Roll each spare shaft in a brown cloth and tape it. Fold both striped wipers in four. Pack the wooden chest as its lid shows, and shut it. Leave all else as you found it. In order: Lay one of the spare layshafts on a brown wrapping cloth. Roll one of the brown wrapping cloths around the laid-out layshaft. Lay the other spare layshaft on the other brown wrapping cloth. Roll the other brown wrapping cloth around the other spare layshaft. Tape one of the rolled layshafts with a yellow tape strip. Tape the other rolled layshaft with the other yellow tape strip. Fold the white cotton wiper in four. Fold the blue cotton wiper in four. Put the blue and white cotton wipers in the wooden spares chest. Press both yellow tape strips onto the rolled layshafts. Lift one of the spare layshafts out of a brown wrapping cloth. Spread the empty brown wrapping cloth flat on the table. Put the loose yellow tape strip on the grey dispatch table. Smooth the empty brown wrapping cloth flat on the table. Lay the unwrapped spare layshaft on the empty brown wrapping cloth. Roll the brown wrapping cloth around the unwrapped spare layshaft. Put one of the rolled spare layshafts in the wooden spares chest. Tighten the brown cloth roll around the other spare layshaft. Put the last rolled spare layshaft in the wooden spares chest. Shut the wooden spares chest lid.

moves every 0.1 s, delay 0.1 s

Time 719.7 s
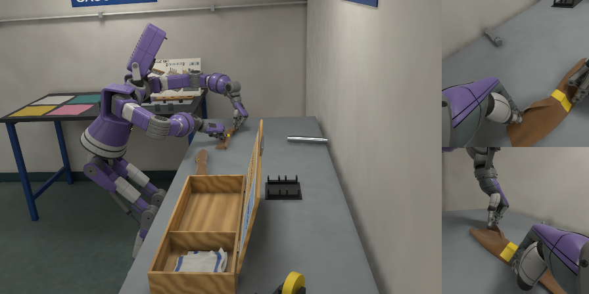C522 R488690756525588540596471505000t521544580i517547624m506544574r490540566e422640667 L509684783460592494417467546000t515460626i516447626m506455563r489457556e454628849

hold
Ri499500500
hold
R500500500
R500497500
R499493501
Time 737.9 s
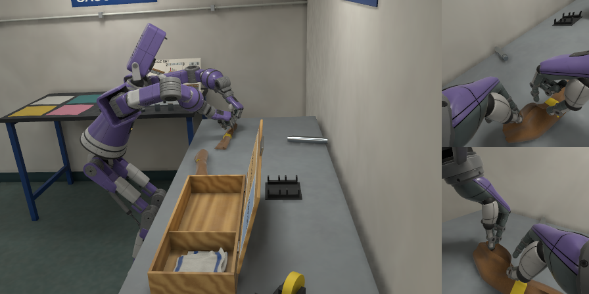C522 R498677765520591536598483489007t515531624i516562624m506543574r490540566e436603689 L506675780479597487411486544000t515460626i516447626m506455563r489457556e450622858

R491499491497501504500t501514496i502488496m500500497r500500497e495498493
R491500492497501504500t500501500i499500500m500500501r500501500e495498493
R491501492497502504500t500495501i499505502r500500501e496498495
R491502492497502504500e497500496
R491502493496502504500e498498498
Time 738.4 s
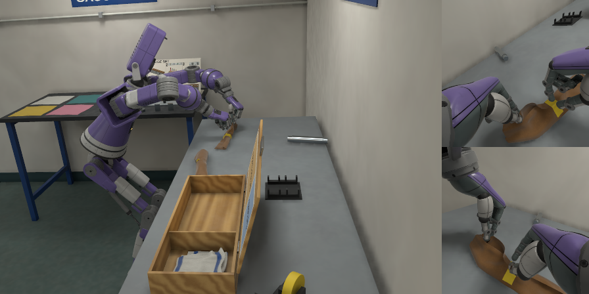C522 R493677760515594532599488487001t515535623i516560624m506543574r490540565e434602686 L506675780479597487411486544000t515460626i516447626m506455563r489457556e450622858

R491504493496502504500
R492505494497502503500 L500500500
R492506493497502503500e499503497
R493507493496502504500e500505497
R494508494496502505500e502506500
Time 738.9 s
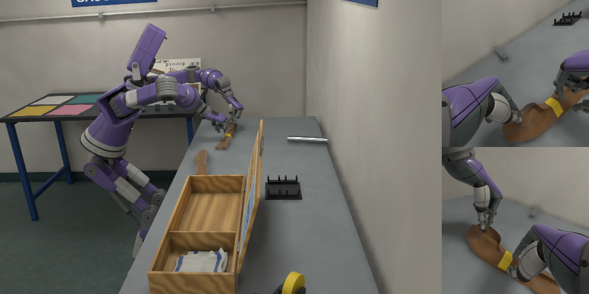C522 R489679756511596525599493484008t515531624i515563626m506543575r490540566e433602685 L506675780479597487411486544000t515460626i516447626m506455563r489457556e450622858

R497510495497502503500
R498512496498501502500
R499513497
R500512499
R500512499
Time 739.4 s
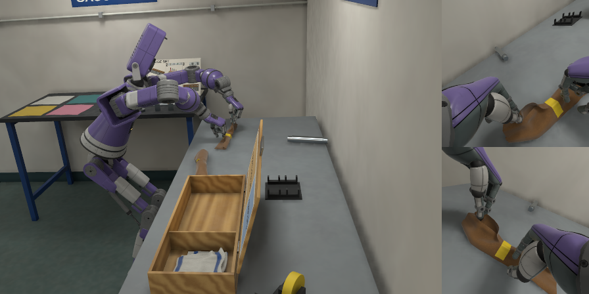C522 R487685753506598520598497482008t515531624i515563626m506543575r490540566e434605685 L506675780479597487411486544000t515460626i516447626m506455563r489457556e450622858

R500510500
R500508500
R500506500
hold
hold
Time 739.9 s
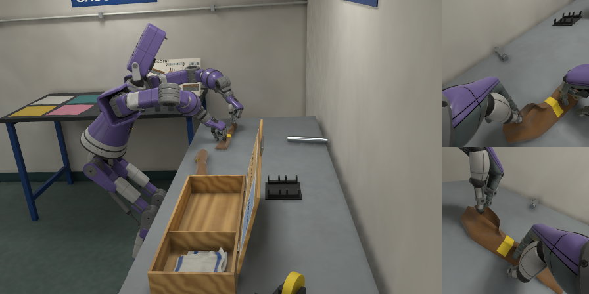C522 R487689753507598520598497482008t515531624i515563625m506543575r490540566e436609685 L506675780479597487411486544000t515460626i516447626m506455563r489457556e450622858

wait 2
R500500500i500501500
R501498500
R503498499
R504498499
R504499499
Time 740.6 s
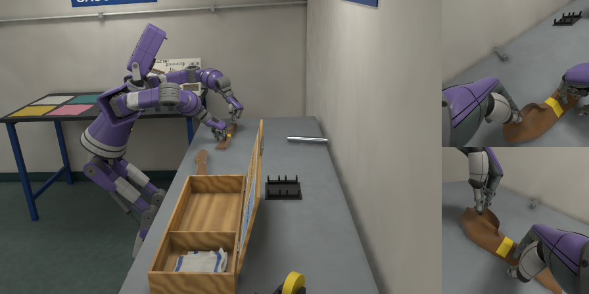C522 R488689753506598520598497482008t515531624i515563625m506543575r490540566e435608685 L506675780479597487411486544000t515460626i516447626m506455563r489457556e450622858

R504500499
R503502499
R501504500
hold
hold
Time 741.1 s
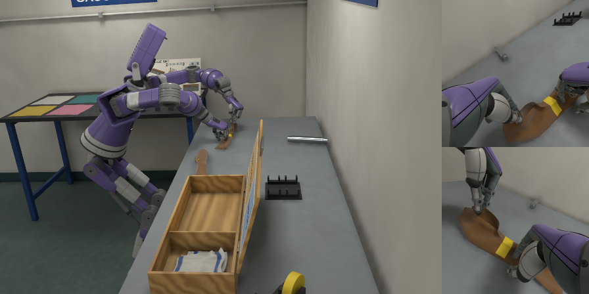C522 R489689753507598520598497482008t515531624i515563625m506544575r490540566e436609685 L506675780479597487411486544000t515460626i516447626m506455563r489457556e450622858

Rt500502500i500498500
R498501500t500504500i500496500
R497501501
R497502501t499504500i500496500
R497502501t500503500i501496500
R497501500t500503500i501496500
